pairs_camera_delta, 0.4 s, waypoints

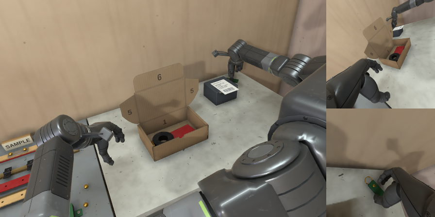R 365 -170 1265, 9 81 58, 22 -58 78, 37, tips 15 22 124, 23 74 125, 6 74 125, -10 40 66, -21 39 59. L -144 124 710, 27 72 64, -18 69 -70, 67, tips 15 -6 124, 24 -88 126, 6 -88 125, -10 -40 66, -21 -39 60. Base. Camera 658, -10 -81 -58

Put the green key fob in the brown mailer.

R: position x=+1 y=+9 z=+6 rotation rx=+0.1 ry=+0.0 rz=+0.0 grip=+5 thumb thumb_x=+0 thumb_y=-4 thumb_z=+0 index index_x=+0 index_y=+2 index_z=+0 middle middle_x=+0 middle_y=+1 middle_z=+1 ring ring_x=+0 ring_y=+0 ring_z=+1 little little_x=+0 little_y=+0 little_z=+1 | L: position x=+0 y=+0 z=+0 thumb thumb_x=+0 thumb_y=-1 thumb_z=+0 index index_x=+0 index_y=+0 index_z=+0 middle middle_x=+0 middle_y=+0 middle_z=+0 ring ring_x=+0 ring_y=+0 ring_z=+0 little little_x=+0 little_y=+0 little_z=+0 | base forward=+0 left=+0 turn_left=+0.0
